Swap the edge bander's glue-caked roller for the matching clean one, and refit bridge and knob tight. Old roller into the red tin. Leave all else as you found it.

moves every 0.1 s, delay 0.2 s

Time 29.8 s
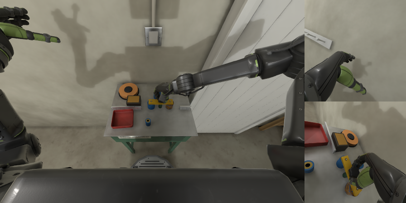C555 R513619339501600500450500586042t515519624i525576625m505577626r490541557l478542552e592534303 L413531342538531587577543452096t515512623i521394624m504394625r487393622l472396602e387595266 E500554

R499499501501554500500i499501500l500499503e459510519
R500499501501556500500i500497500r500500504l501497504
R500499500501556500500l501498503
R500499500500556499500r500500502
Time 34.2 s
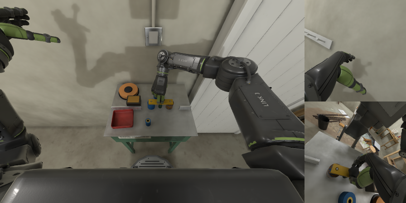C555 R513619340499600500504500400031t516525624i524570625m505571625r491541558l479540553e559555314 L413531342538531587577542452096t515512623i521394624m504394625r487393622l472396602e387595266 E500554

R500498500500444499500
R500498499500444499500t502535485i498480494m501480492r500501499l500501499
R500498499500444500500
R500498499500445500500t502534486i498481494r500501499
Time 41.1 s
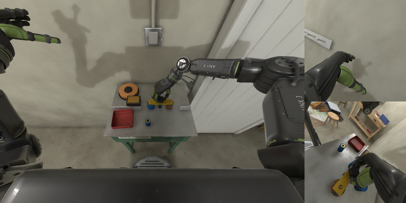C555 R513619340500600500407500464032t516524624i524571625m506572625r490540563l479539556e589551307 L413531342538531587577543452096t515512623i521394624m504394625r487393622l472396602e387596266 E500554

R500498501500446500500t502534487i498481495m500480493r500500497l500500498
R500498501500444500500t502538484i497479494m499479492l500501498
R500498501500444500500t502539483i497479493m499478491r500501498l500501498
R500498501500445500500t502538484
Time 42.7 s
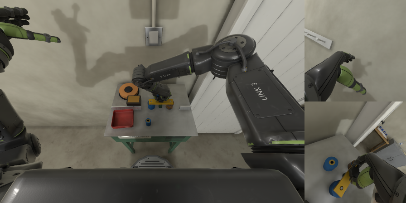C555 R512618340500600500585500553031t513523624i524569625m505571626r490543556l478542551e557536313 L413531342538531587577542452096t515512623i521394624m504394625r487393622l472396602e387595267 E500554

R502498499500445501500
R502498499499445501500
R502498499500445500500
R503499499500445501500
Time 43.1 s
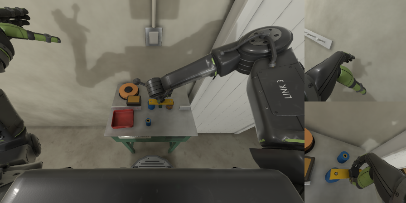C555 R512619340500600500528500596031t514523624i524569625m505570625r490543556l478542551e575534310 L413531342538531587577543452096t515512623i521394624m504394625r487393622l472396602e387596266 E500554

R503499499499445501500e535489482
R503499499499448501500
R502499500500468501500
R502498500500489501500
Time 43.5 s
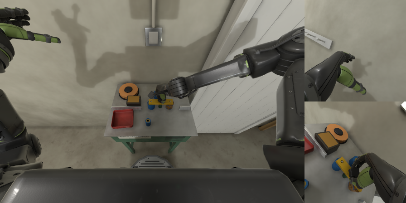C555 R512618339501600500441501581031t514523624i524569625m505570625r490543556l478542551e589528303 L413531342538531587577543452096t515512623i521394624m504394625r487393622l472396602e387595266 E500554

hold
Rt502528491i497488497m501486495
Rt501522493i498490497m501489496
R502499500500501500500t500508499i499496499m500496499
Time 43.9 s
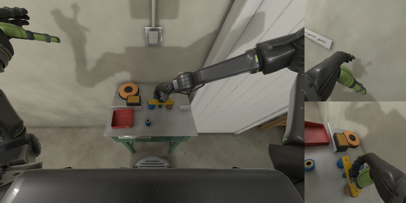C555 R513618339500600500433500574032t514523624i524569625m506570626r490543556l478542551e590527302 L413531342538531587577542452096t515512623i521394624m504394625r487393622l472396602e387595266 E500554

R501499500500502500500t500499500i501501500m499501500
Rt500497500i500503500m499503500e505506500
R502499499500503500500t500496500i500505500m499505500
R502499499500513500500t500492500i499510500m500508500r500498503l500500503
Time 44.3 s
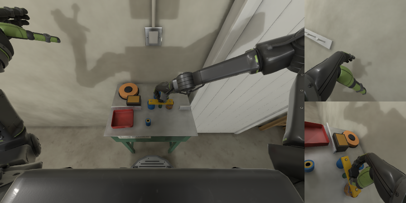C555 R513618340500600500434500575036t514520624i525571625m505572626r490543556l478542551e591528303 L413531342538531587577542452096t515512623i521394624m504394625r487393622l472396602e387595266 E500554

R500499499500524500500t500494500m501505500r500498506l500499503
R499500498500538500500t501497500i499503500r500499504l501498506
R499499499501550500500r500500502l500499504
R499499500501554500500t500501500r500500502l500500503e460508518
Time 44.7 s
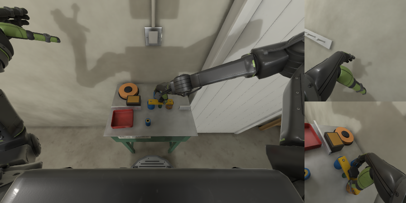C555 R513618340500600499464501593050t515514624i524580625m506579626r490541561l478540554e589534305 L413531342538531587577543452096t515512623i521394624m504394625r487393622l472396602e386595266 E500554

R499499500500555499500t500501500l500500502
R500499500500556499500r500500502
R500499499500556499500r500500502
R501499499500555499500r500500502l500500501e457513508
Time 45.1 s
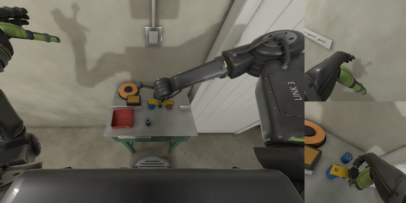C555 R513618340499600500554500584049t515515624i523579625m506579626r490541563l478540558e572538312 L413531342538531587577542452096t515512623i521394624m504394625r487393622l472396602e387595266 E500554

R501499500500555499500r500500502
R501499500501555499500
R501500499500555500500r500499501l501499501e473510501
R501499500500555500500r500499501e475501499
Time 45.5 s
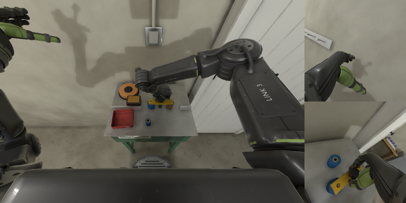C555 R513618340500600500596500527049t515515624i523579625m506579626r490541565l478540559e557545314 L413531342538531587577543452096t515512623i521394624m504394625r487393622l472396602e387595266 E500554

R501498501501554500500
R502499500501554500500
R503500499500555500500
R503499499500555500500
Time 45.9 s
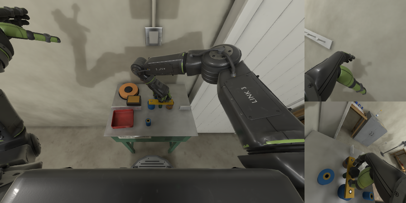C555 R513618341500600500585500448049t515515624i523579625m506579626r490540566l479539560e550548314 L413531342538531587577542452096t515512623i521394624m504394625r487393622l472396602e387595266 E500554

R503499499501554500500
R502499499501554500500
R502499498501555500500e532504500
R502499498501555500500
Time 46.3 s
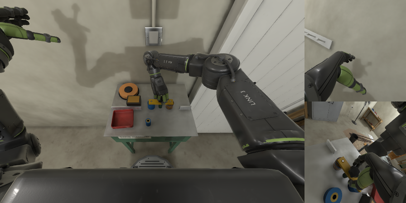C555 R513618340500600500519500402049t515515624i523579625m506579626r490540566l479539560e556554314 L413531342538531587577542452096t515512623i521394624m504394625r487393622l472396602e387595266 E500554

R502499497500555500500
R502500497500555500500
R502500497501555500500
R501499497501555500500
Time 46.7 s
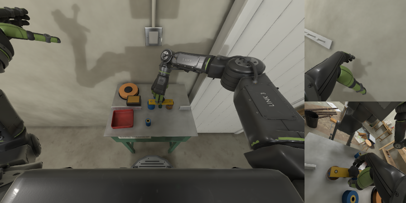C555 R513618340501600500440500420049t515515624i523579625m506579626r490540566l479539560e576554311 L413531342538531587577543452096t515512623i521394624m504394625r487393622l472396602e387595266 E500554

R501499497501551501500
R500498497501532501500
R500498498501512501500
hold
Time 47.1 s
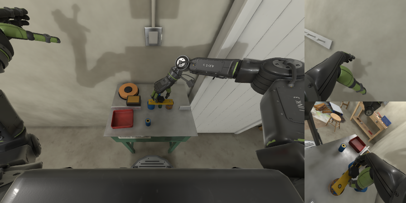C555 R513618340500600500403500476049t515515624i523579625m506579626r490540566l479539560e593550305 L413531342538531587577543452096t515512623i521394624m504394625r487393622l472396602e386596266 E500554

R500500499
R501500498500499500500t500506500i500494500m500493500
R501500498t500512500i500488500m500487500
R501500499500499500500t500512500i500488500
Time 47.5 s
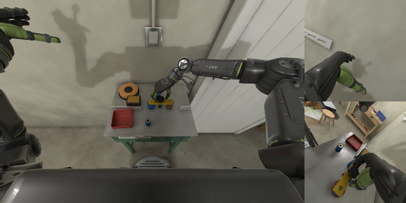C555 R513618340500600500403500478046t515516624i523577625m506577626r490540566l479539560e594550304 L413531342538531587577542452096t515512623i521394624m504394625r487393622l472396602e387596266 E500554

R500499500500498500500t501509498i500497499m500496498r500500499l500500499
Rt502524493i499491497m500490495r500500497l500500498
R501500499501498500500t503539484i498483494m499483491l501500497
R501499499501497500500t503540483i498481494m499482492r500500497
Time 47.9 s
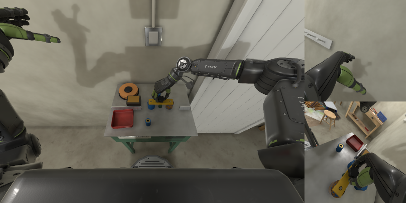C555 R513619340500600500403500476033t516523624i524571625m506571625r490540564l479539558e593550305 L413531342538531587577542452096t515512623i521394624m504394625r487393622l472396602e387596266 E500554

R501498499500488500500t503541483i497479494m499479492r500500497l501501497
R500498500500477500500t501533488i497482496m500482494
R500498501500463500500t501528491i498485497m500484495r500500497l500500498
R501499501500451500500t501530489i498484496m500484494r500500497l500500498
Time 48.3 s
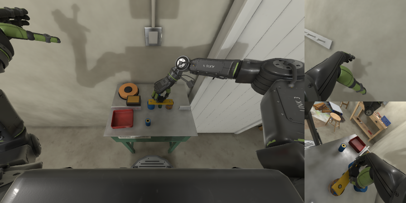C555 R513619340500600500412500453032t516524624i524571625m506570625r490540561l479540555e589552307 L413531342538531587577543452096t515512623i521394624m504394625r487393622l472396602e387596266 E500554

R500499501500445500500t501532488i498483495m500483493l500500498
R500499501500444500500t501533488i498482495m500482493r500501498l500501498
R500498501500444500500t501534487r500501498l500501498
R500498501500444500500
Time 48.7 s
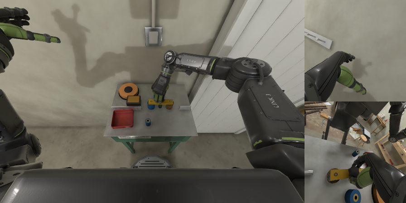C555 R513619340500600500474500404031t516524624i525571625m506571625r490540558l479540553e569555313 L413531342538531587577542452096t515512623i521394624m504394625r487393622l472396602e387595266 E500554

R500498501500444500500t501533488i497482495r500501499l500501499
R500498501501444500500
R500498501501444500500t502531489i497483495r499501499l500501499e476486500
R500498501501445500500
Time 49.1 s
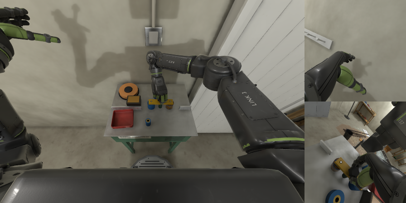C555 R513619340499600500553500415031t515525624i525571625m506571626r490541557l478541551e553554315 L413531342538531587577542452096t515512623i521394624m504394625r487393622l472396602e387595266 E500554

R500498501501444500500e492478499
R501498501501444500500t503530489r500502500
R501498501501444500500e505474498
R501498500500444500500
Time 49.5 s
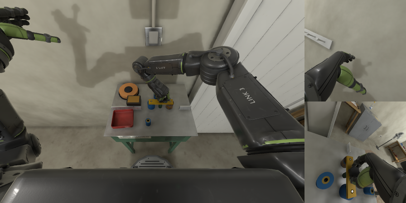C555 R512618340500600500596500472031t514525624i524570625m506571626r490542556l478542551e550545314 L413531342538531587577543452096t515512623i521394624m504394625r487393622l472396602e387595267 E500554

R501498500500444500500t505531489e521482498
R501498500500445501500
R501498500500444501500t505533488e533489497
R501498500500444501500e542496495
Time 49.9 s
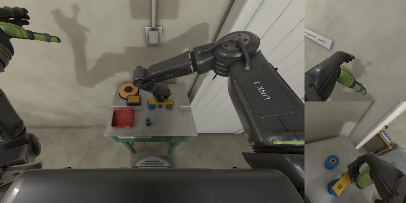C554 R512618340500600499580500561031t513524624i524569625m506571625r490543556l478542551e557537314 L413531342538531587577542452096t515512623i521394624m504394625r487393622l472396602e387595267 E500554

R501498500501444501500e547502493
R502498499501445501500
R502499500500444501500t506533488i497485496m500484494
R502499499500444501500
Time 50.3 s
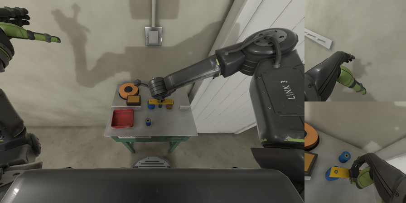C554 R512619340501600500519500598031t514523624i524569625m506570625r490543556l478542551e576536311 L413531342538531587577543452096t515512623i521394624m504394625r487393622l472396602e387595267 E500554

R502499499500445501500
R501499499499449501500e521483485
R501499499500467501500
R501499499500487501500
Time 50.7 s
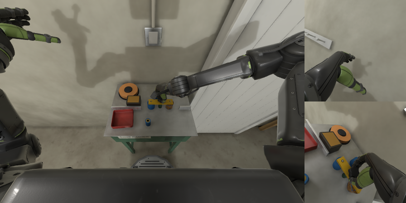C555 R512618340501600500442501582032t517523624i524570625m506570625r490543556l478542551e590531303 L413531342538531587577543452096t515512623i521394624m504394625r487393622l472396602e386596266 E500554

Rt501533488
R501499499500500501500t500527492i498488497m500488496r500500499
Rt500525492i498489497m500489496
Rt500524493m500490496
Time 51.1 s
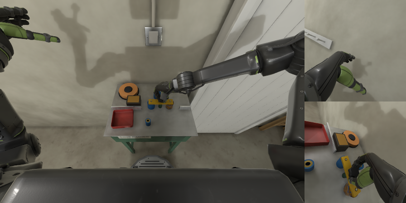C555 R513618340500600500434500575032t517523624i524570625m506570625r490543556l478542551e591529302 L413531342538531587577542452096t515512623i521394624m504394625r487393622l472396602e387595266 E500554

Rt500519495i499491498m500492497
Rt500507499i500496499m500496499
R500499499500501500500t500499500i500501500m500501500e501504501
Rt500497500i500503500m500503500e503508501
R501499499500503500500t500496500i499505500m500505500
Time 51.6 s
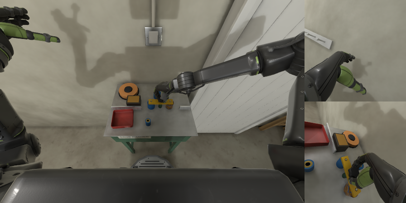C555 R513618340500600500434500575035t516521625i524571625m506571625r490543556l478542551e592530302 L413531342538531587577542452096t515512623i521394624m504394625r487393622l472396602e387595266 E500554

R501499499500512500500t500492500i500509500m500509500r500500503l500500503
R500499499500524500500t499494500i500505500m500506500r500499504l500499503
R499499499501538500500t499497500m500503500r500497507l501498506
R499499499501550499500t499501500r500499504l501499503
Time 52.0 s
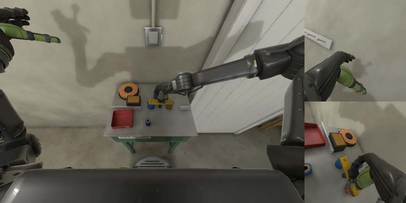C555 R513618340500600499449500586049t516514624i524578625m506579625r490543558l478541553e592534303 L413531342538531587577543452096t515512623i521394624m504394625r487393622l472396602e387596266 E500554

R500499500500555499500
R500499500501555500500r500500502l500500502e454508517
R500499500501555499500r500500502
R500499500500556499500
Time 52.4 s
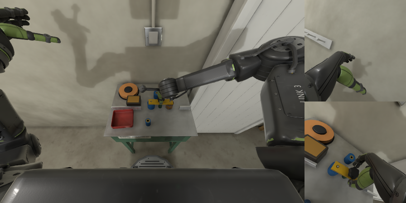C555 R512618340499600500535500594048t515515624i524578625m506579625r490541563l478540557e577539310 L413531342538531587577542452096t515512623i521394624m504394625r487393622l472396602e387595266 E500554

R500499499500555499500r500500502l500500502e457511508
R501499500500555499500
R501499500500555500500r500499501e465509503
R501500500500555500500r500499501l501499501e470502500
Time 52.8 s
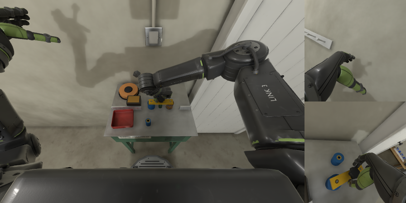C555 R512618340500600500588500547048t515515624i524578625m506579625r490541565l478540559e560545314 L413531342538531587577543452096t515512623i521394624m504394625r487393622l472396602e387596266 E500554

R502499500501555499500e472498499
R502498500501555500500
R502498500501554500500
R502500499500554500500e497515500 Le500501500
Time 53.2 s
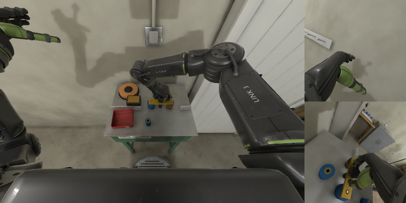C555 R513618341500600500590500456048t515515624i524578625m506579625r490540566l479539560e550546314 L413531342538531587577542452096t515512623i521394624m504394625r487393622l472396602e387595266 E500554

R502499499500555500500
R503499499501555500500
R503500498501555500500
R502499498501555500500
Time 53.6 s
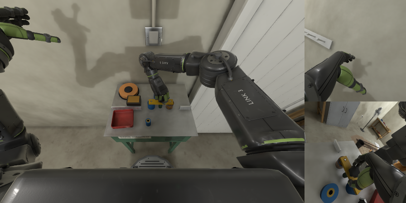C555 R513618341501600500539500408048t515515624i524578625m506579625r490540566l479539560e552552314 L413531342538531587577542452096t515512623i521394624m504394625r487393622l472396602e387595266 E500554

R502499498500555500500
R502499498501555500500
R502499497501555500500
R502499497501555501500
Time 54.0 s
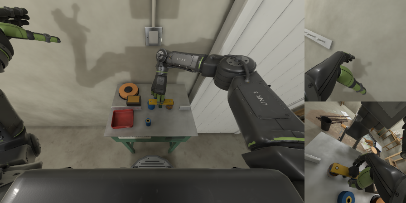C555 R513618340501600500458500409048t515515624i524578625m506579625r490540566l479539560e570553313 L413531342538531587577543452096t515512623i521394624m504394625r487393622l472396602e387595266 E500554

R501499497501555501500
R501499497501552500500
R500498497501534501500
hold
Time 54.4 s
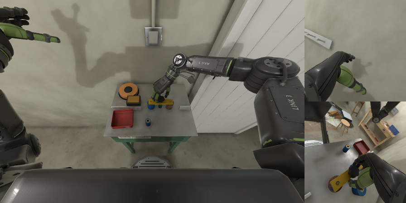C555 R513618340501600500403501475048t515515624i524578625m506579625r490540566l479539560e591550306 L413531342538531587577543452096t515512623i521394624m504394625r487393622l472396602e386595266 E500554

R500500499500502500500
R500500499500500500500
hold
Rt500505500i500495500m500495500
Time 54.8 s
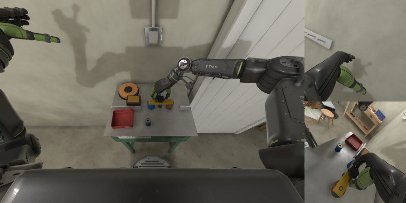C555 R513618340500600500402500480048t515515624i524578625m506579625r490540566l479539560e593549304 L413531342538531587577542452096t515512623i521394624m504394625r487393622l472396602e387595266 E500554

Rt500512500i500488500m500488500
R501499499500499500500t500509500i500491500m500491500
R501499500500498500500t500510498i499496499m500496498r500500499l500500499
Rt502524493i498491497m499491496r500500497l500500498
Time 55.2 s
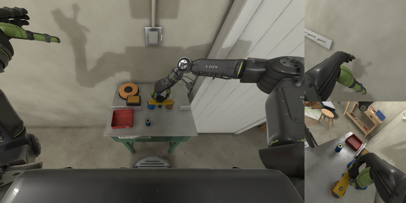C555 R513618340500600500402500479035t515521625i524571626m506571626r490540566l479539560e593549305 L413531342538531587577543452096t515512623i521394624m504394625r487393622l472396602e387595266 E500554

R501500499500499500500t503539485i498483495m499484493l501500497
R500499499501497500500t503540483i498480494m499482493r500500497
R500498500501488500500t503540482i498478493m500480492r500500497l501501497
R500498500500476500500t503540483i497478493m500479492r500500497
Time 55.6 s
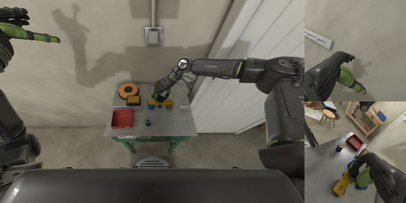C555 R513618340500600500404500474031t516525624i524571625m505571625r490540563l479539557e593549305 L413531342538531587577543452096t515512623i521394624m504394625r487393622l472396602e386595266 E500554

R500499501500462500500r500500497l500500498
R500498501500451500500r500500497l500500498
R500498501500446500500t502538484i497479494m499480493l500500498
R500498501500444500500t502536485m499481493r500501497l500501498
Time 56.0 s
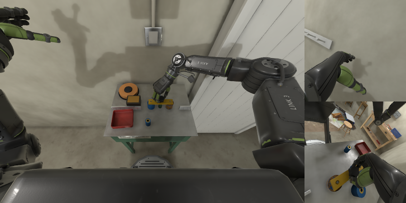C555 R513618340500600500428500431031t516525624i524571625m506571625r490540560l479539554e581553310 L413531342538531587577543452096t515512623i521394624m504394625r487393622l472396602e386595266 E500554

R500498501500444500500t501534486i497480494l500501498
R500498501500444500500t501533487i497481494m500482493
R500498501500444500500t501532488r499501499l500501499
R500498501500444500500t501531489i498481495
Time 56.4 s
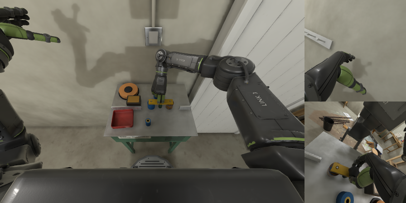C555 R513618340499600500513500401031t516525624i524571625m505571625r490541557l479541552e560554314 L413531342538531587577542452096t515512623i521394624m504394625r487393622l472396602e387595266 E500554

R500498501500444500500m501482494r499502499l500501499
R500498500501444500500
R500498500501445500500i497482495e491481500
R500498500501445500500
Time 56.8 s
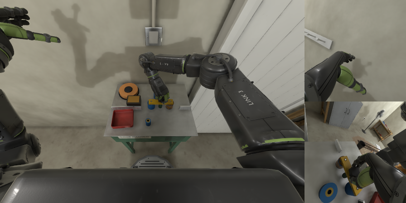C555 R513618340499600500576500434031t514525624i525570625m506572625r490543556l478542551e550551315 L413531342538531587577543452096t515512623i521394624m504394625r487393622l472396602e387595266 E500554

R500498500501444500500t504530489i497484495m499483493
R500498500500444500500
R501498500500444500500
R501498500500444500500t506533488i498483495m500482493
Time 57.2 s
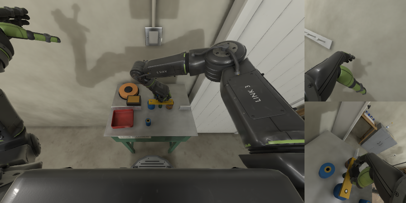C555 R512618340500600500599500511031t512524624i524570625m506571625r490543556l478542551e553542314 L413531342538531587577543452096t515512623i521394624m504394625r487393622l472396602e387595266 E500554

R501498499500444501500t507535486i498482495m500481493
R502498499500444501500t507537486e540493495
R502498500500444501500
R501499500500444501500t506536486i497483495m499483493
